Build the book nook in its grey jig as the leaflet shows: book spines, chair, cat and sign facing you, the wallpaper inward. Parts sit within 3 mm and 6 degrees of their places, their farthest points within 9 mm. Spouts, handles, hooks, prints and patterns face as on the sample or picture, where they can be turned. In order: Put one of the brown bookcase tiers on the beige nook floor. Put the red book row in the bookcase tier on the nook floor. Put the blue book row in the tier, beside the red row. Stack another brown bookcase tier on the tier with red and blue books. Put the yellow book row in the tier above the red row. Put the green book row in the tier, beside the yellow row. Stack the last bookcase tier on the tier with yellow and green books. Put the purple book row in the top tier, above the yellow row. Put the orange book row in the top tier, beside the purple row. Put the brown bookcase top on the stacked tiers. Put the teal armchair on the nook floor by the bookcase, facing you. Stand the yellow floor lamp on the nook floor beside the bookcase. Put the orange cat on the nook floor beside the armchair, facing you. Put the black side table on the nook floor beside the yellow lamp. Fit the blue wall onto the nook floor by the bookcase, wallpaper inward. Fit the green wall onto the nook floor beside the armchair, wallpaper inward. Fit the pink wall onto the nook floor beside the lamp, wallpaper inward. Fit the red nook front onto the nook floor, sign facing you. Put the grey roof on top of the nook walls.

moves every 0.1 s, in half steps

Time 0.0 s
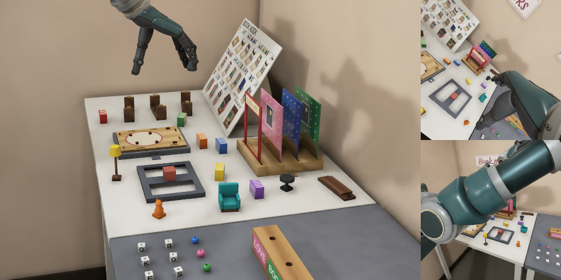C524 R478588542500600500590500543096t515488623i521606624m504606625r487607622l472604602e421525453

R499502496
hold
R499500494i501500500r500489501l500498501
Ri502500500m501500500r500458494l502476507
Ri502500500m502500500r502437467l506446496
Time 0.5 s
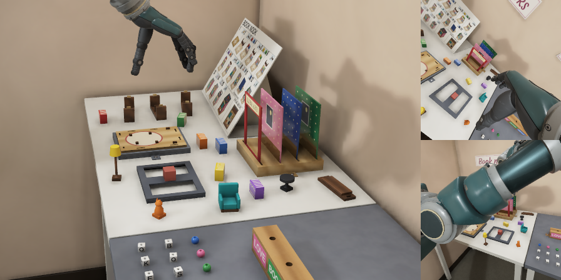C524 R478588542500600499590500543096t515488623i522605624m504606625r487591622l472598605e422524454

Rm502500500r503449447l507439468
Rr502476456l505461455
Rr501496479l501489465
Rl500501483
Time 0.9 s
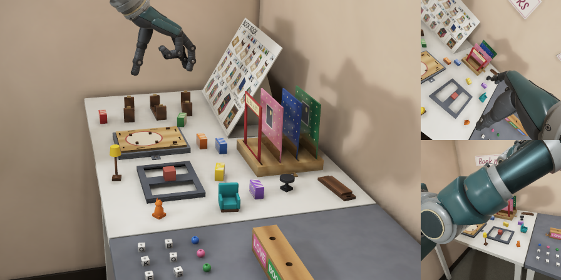C524 R478588542500600499590500543096t515488623i523606624m506606625r490539571l478538566e422524454

Rr500500498
R499494494r500501496l501500497
R499480494e505456524
R501464494r500500498e505438524
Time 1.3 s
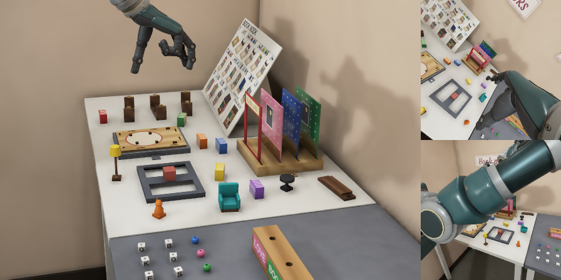C524 R478586542500600499590500543096t515488623i523606624m506606625r490540567l479539560e421523453

R501456494r500500499e505430524
R499460494e505432524
R499472494e507438524
R499488494
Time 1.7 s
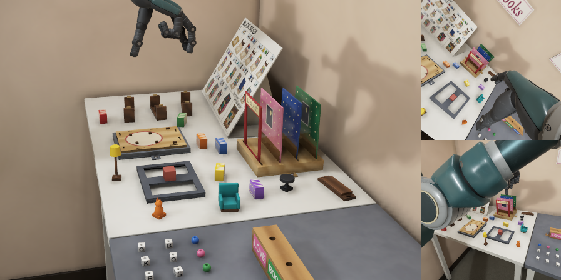C524 R478578542500600500590500543096t515488623i523606624m506606625r490540566l479539560e421515453

hold
hold
hold
hold
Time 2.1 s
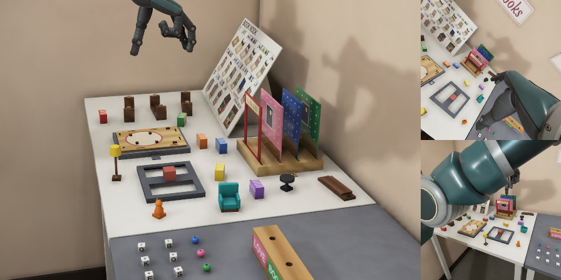C524 R478578542500600500590500543096t515488623i523606624m506606625r490540566l479539560e421514453

B501500502
B506500511
B515500528
B524501545
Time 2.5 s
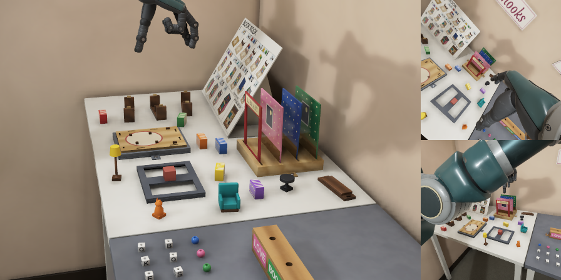C524 R481577550501600500588499547096t515488623i523606624m506606625r490540566l479539560e427514457

B531502558
B534502564
R502502498 B534502564
B529501556
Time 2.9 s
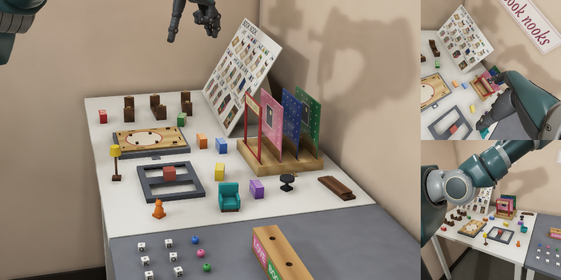C524 R493579579499600499579501561096t515488623i523606624m506606625r490540566l479539560e454513481

B523500543
B513500527
hold
hold
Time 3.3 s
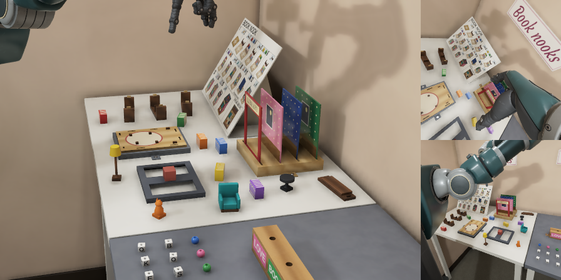C524 R492577595501600499573500568096t515488623i523606624m506606625r490540566l479539560e464513492

hold
hold
hold
hold
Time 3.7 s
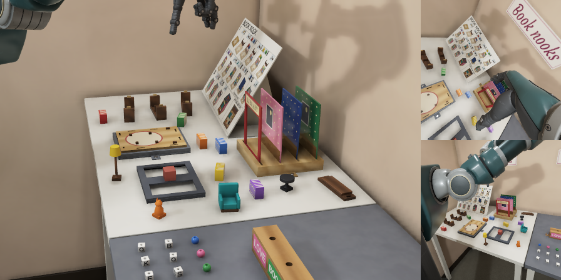C524 R493578594500600500573500568096t515488623i523606624m506606625r490540566l479539560e464513492

hold
hold
hold
hold
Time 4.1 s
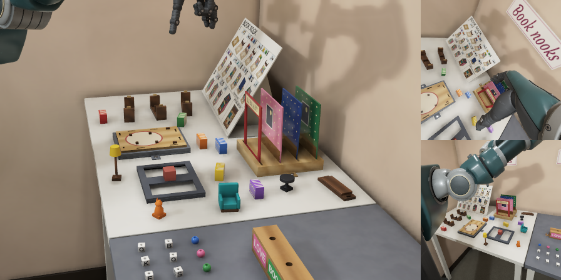C524 R493578594500600500573500568096t515488623i523606624m506606625r490540566l479539560e464513492

R499502496t500501500m500499500
hold
R499500496
hold
